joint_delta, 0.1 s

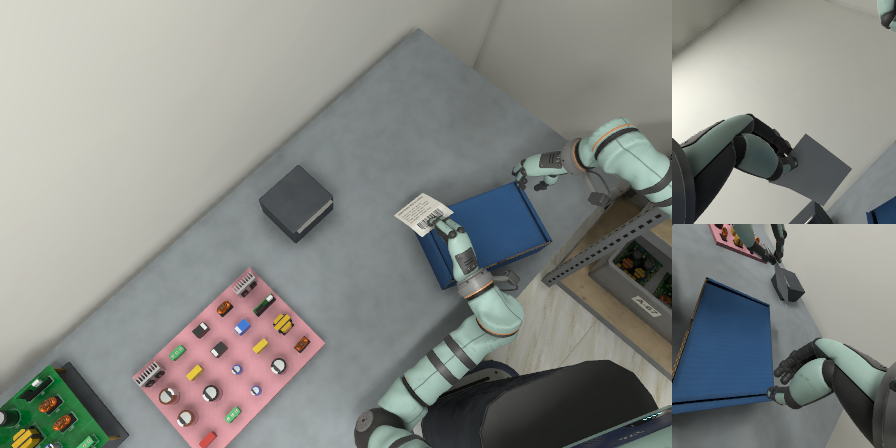R joints 48 35 -27 97 91 -104 26, 512 -130 154, -7 -10 -99, 61 78 -12, 14, tips 13 26 105, 18 53 106, 3 52 106. L joints 28 21 -54 115 -33 -96 103, 491 88 188, 85 19 -50, -49 -11 -87, 0, tips 13 -34 103, 17 -44 104, 3 -42 105. Torso joints 292. Base. Camera 246 368 1096, 32 -11 -94, -33 -94 0

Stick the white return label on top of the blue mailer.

R499500500501499500500499t500500500i500500500m500500500 L515445452474481497496501t500492498i500505498m501504498 B500500500
